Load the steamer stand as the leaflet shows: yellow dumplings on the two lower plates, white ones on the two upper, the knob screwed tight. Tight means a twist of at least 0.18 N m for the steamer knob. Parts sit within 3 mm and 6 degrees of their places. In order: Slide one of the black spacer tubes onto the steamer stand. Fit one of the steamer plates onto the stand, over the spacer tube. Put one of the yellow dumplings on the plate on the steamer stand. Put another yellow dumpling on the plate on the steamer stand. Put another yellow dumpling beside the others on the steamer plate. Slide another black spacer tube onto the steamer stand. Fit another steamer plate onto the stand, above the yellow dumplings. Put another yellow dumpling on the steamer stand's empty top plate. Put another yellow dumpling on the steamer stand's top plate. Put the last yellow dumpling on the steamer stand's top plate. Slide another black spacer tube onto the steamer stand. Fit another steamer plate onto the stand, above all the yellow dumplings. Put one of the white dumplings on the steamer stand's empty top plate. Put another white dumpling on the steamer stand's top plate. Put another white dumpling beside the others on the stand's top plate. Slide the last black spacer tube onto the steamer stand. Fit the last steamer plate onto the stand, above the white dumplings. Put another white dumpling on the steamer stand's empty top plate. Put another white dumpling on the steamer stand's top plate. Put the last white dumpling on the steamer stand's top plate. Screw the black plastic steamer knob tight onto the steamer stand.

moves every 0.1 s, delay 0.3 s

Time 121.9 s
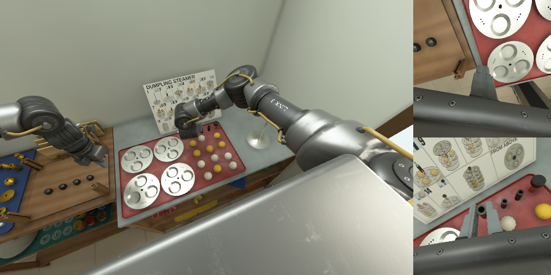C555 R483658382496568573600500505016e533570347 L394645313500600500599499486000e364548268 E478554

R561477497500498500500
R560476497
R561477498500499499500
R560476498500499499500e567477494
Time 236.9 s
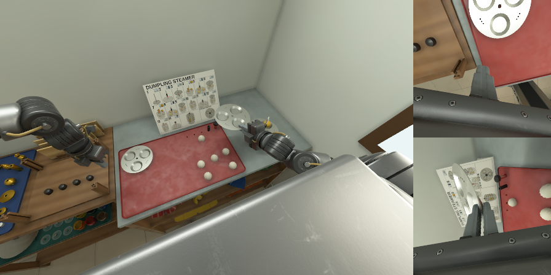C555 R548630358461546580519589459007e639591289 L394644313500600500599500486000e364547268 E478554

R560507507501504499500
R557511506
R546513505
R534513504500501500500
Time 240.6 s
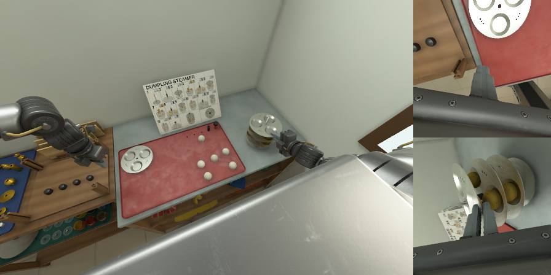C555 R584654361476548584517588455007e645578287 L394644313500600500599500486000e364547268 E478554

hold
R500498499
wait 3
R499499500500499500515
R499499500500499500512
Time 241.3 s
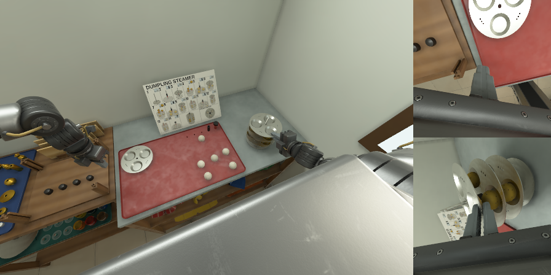C555 R585654361476548584517588455007e645578287 L394645313500600500599500486000e364547268 E478554

hold
hold
R501500498
R503495490
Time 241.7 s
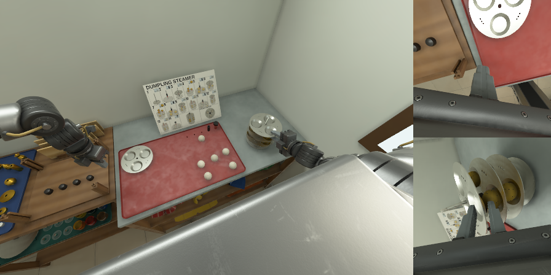C555 R584654362475548584517588455019e645577288 L394645313500600500599500486000e364547268 E478554

R506488480
R507478472
R503474471500499499500
R487482477498494494500
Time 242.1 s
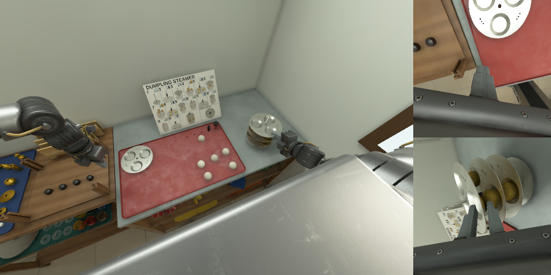C555 R585652358475548584518588455019e646575288 L394645313500600500599500486000e364547268 E478554

R469496485496489490500
R457507491494486487500
R453511493494485486500
R453512492493485486500
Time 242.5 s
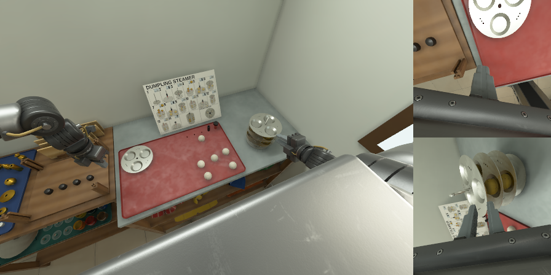C555 R582646349473552581526585454019e647567290 L394645313500600500599500486000e364547268 E478554

R454512492493485487500
R454512492493485486500
R454513492493484486500
R454513492493484486500
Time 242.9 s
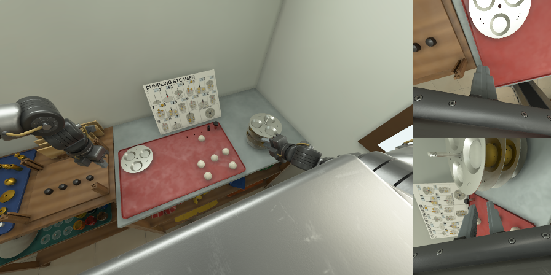C555 R562651346469565569552573455019e645578289 L394644313500600500599500486000e364547268 E478554

R455513492493484487500
R457512492493486487500
R461511493493486488500
R464511494494487488500
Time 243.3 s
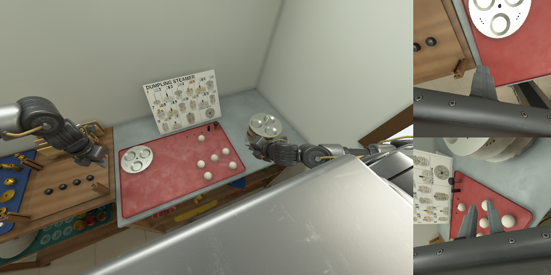C555 R544655343469576557572558463019e637591295 L394644313500600500599500486000e364547268 E478554

R464512494494487488500
R463512494494487487500e420504568
R460512494493486486500e413492567
R460512495493486484500e412479563
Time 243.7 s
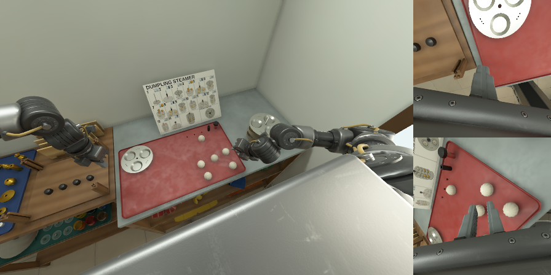C555 R532659341471583548584546472019e617599316 L394644313500600500599500486000e364547268 E478554

R458512494492486484500e413473552
R459512493493486484500e417472540
R458512492493486485500e421475528
R458512492493485485500e425478518
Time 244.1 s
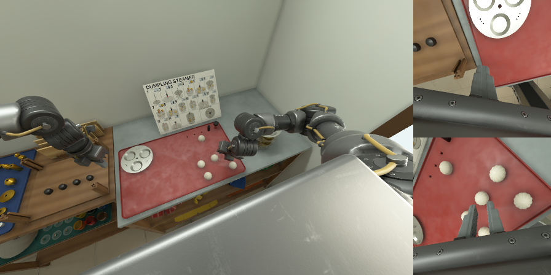C555 R516663338479591536595528486019e586594338 L394644313500600500599500486000e364547268 E478554

R458515493493485486500e428478511
R463518494494487488500e436482504
R474522496496491491500e454490500
R485521497497495495500e472498497
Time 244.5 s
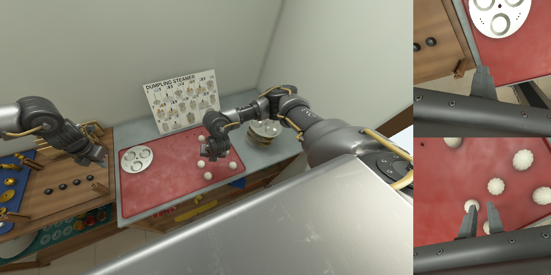C555 R500668336491596525600508503019e556585347 L394644313500600500599500486000e364547268 E478554

R495513499e488500498 L501499500
hold
hold
hold
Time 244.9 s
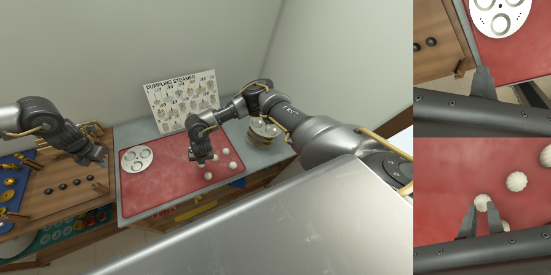C555 R493675335498598521599499512019e543583346 L394644313500600500599500486000e364547268 E478554

R500500499500500500533
hold
hold
R500500500
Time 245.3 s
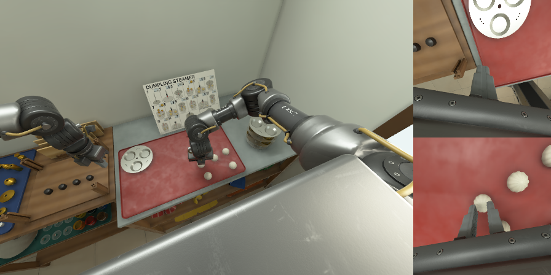C555 R493675335498598521599500512022e543583346 L394644313500600500599500486000e364547268 E478554

hold
hold
R500500500
R500508500
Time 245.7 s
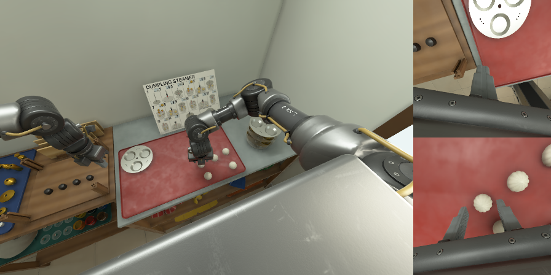C555 R492675335498598521599500512052e543583346 L394644313500600500599500486000e364547268 E478554

R500517501
R501523501
R500522501
R500516500
hold
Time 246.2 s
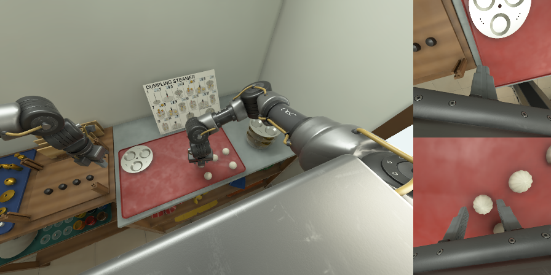C555 R493681335498598520599500512052e543586345 L394644313500600500599500486000e364547268 E478554

hold
hold
R501499500500500500484
hold
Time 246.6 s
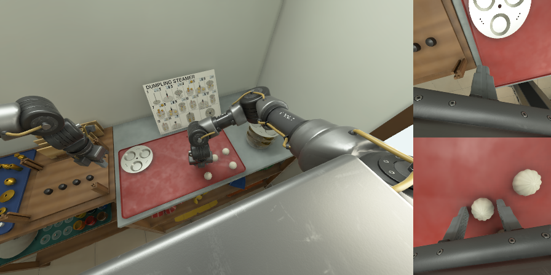C555 R492684335498598520599500512052e544589344 L394644313500600500599500486000e364547268 E478554

hold
R500500500
hold
hold
R500499500500500500495
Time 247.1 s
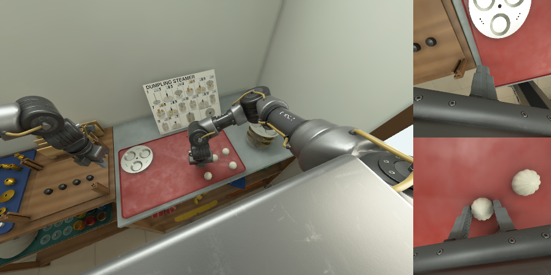C555 R493684335498598520599500512039e544589344 L394644313500600500599500486000e364547268 E478554

R500489500
R500475501e497479508
R506462506e500463513
R514457514e509453516
R521464519e517454515
R522476520e520467510
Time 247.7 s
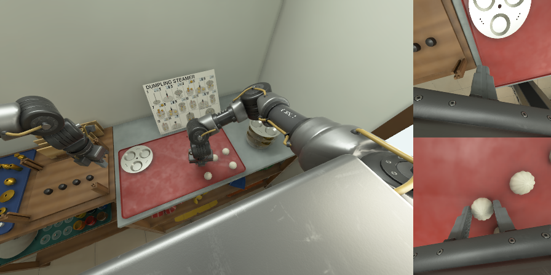C555 R493676336497598521599500512039e543582346 L394644313500600500599500486000e364547268 E478554

R516488514e517482506
R507495507500500500500e509494502
Re502498501
R499500499
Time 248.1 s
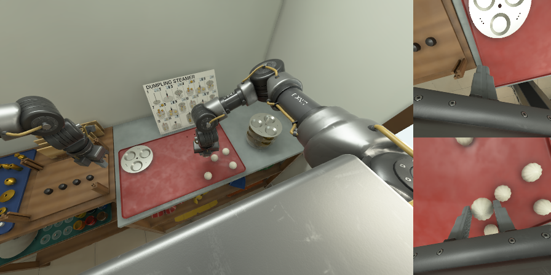C555 R500666343498598521599500512039e550569351 L394644313500600500599500486000e364547268 E478554

hold
R503498503
R511494510
R520489519
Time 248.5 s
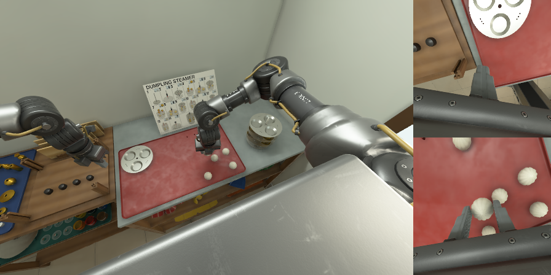C555 R501666343498598521599500512039e551568351 L394644313500600500599500486000e364547268 E478554

R530483529
R537478536
R542476539
R543475539
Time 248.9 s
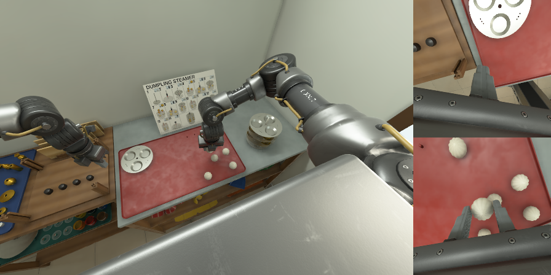C555 R509661351498598521599500512039e559565352 L394644313500600500599500486000e364547268 E478554

R542476538
R543477536e543480491
R546479534e543481489
R550481529e545485485
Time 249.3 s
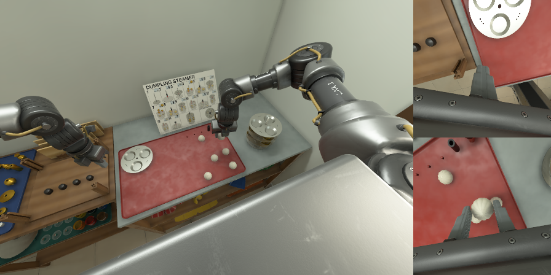C555 R523653364497598520599500512039e578557351 L394644313500600500599500486000e364547268 E478554

R554484524e545488483
R557486520
R559487517
R559489515
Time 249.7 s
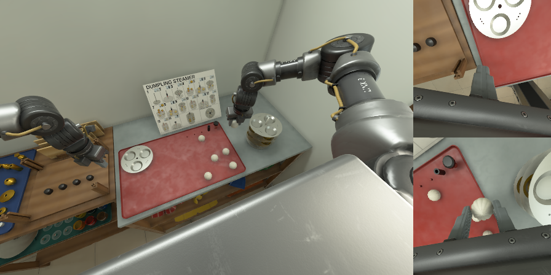C555 R541646375498598520599500512039e595551346 L394644313500600500599500486000e364547268 E478554

R559489513
R559490513
R559491513
R554499512e526499479
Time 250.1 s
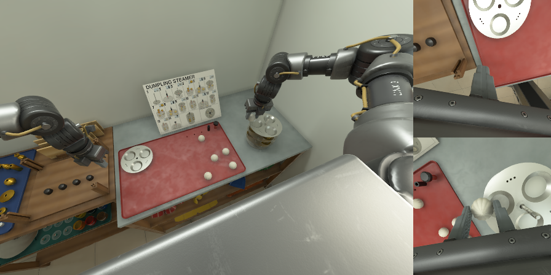C555 R563641382498598520599500512039e612549337 L394644313500600500599500486000e364547268 E478554

R539517509e514506489
R523529506e504510498
R509530502e498511502
R502519501
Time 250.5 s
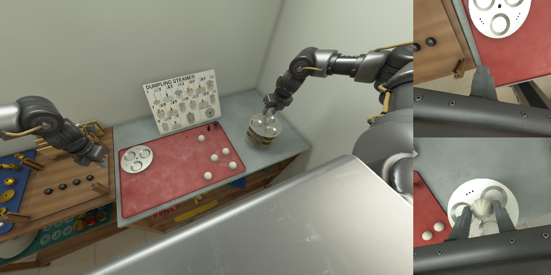C555 R583641386497598520599500512039e621549329 L394644313500600500599500486000e364547268 E478554

R499509499
hold
hold
hold
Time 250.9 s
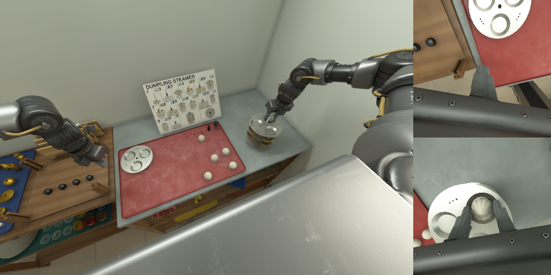C555 R586650386498598520599500512039e621552330 L394644313500600500599500486000e364547267 E478554

R500500500500500500514
R500500500500500500513
hold
hold
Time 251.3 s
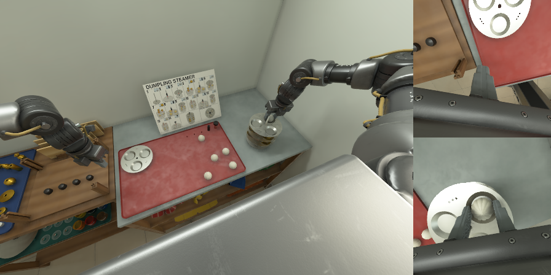C555 R586650386498598520599500512043e621552330 L394644313500600500599500486000e364547268 E478554

R500499500
R500489500
R498477500
R482473498500499500500
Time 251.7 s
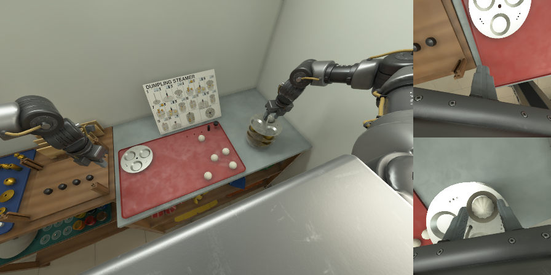C555 R586650386498598521599500512052e621552330 L394644313500600500599500486000e364547268 E478554

R463479495500498500500
R446490492500496500500
R441498489500496500500
R442505482500496500500e471500521
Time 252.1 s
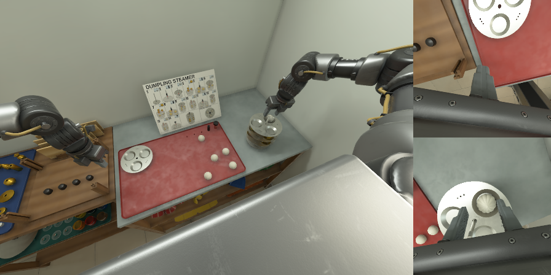C555 R580641386497598521599500513052e619549331 L394644313500600500599500486000e364547268 E478554

R447509474500496500500e473500518
R452513466500496500500
R456516460499496500500
R459518458499496500500
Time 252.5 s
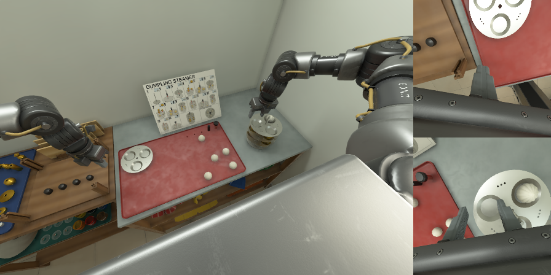C555 R556643378496598521598500519052e609549338 L394644313500600500599500486000e364547268 E478554

R460518457500496501500
R461519456500496501500
R462519456500496500500e462513516
R461519456499496500500e455514516
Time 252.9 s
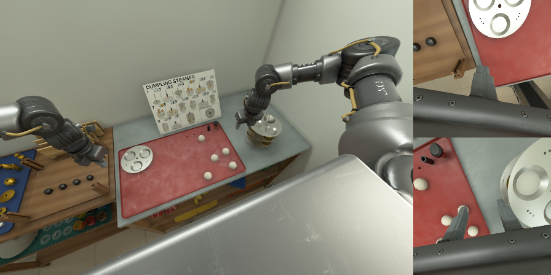C555 R540650362495598521597500524052e599553344 L394644313500600500599500486000e364547268 E478554

R461519456499495500500e451516514
R461519456500496500500e447520512
R461519456500496500500e442521509
R462519456500496500500
